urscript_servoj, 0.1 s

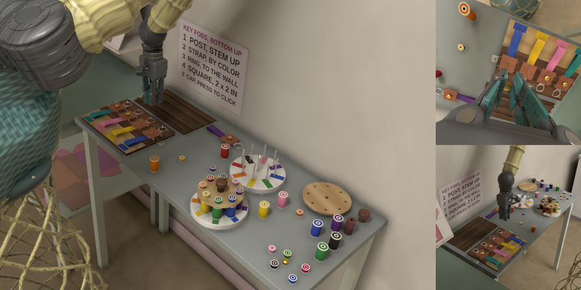R joints 114 7 39 111 102 39 -86, 602 37 152, -1 -1 -100, 12 99 -1, 15. Torso joints 845. Base. Camera -363 -900 905, 68 46 -57, 60 -79 7
servoj([1.9810, 0.1253, 0.6764, 1.9444, 1.7838, 0.6858, -1.5062])
rq_move(220)
set_torso([0.845])
set_base([0.000, 0.000, 0.0000])

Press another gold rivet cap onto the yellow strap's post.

servoj([1.9126, 0.0430, 0.6897, 1.8464, 1.7813, 0.6779, -1.4565])
rq_move(231)
set_base([0.000, 0.000, -0.0001])
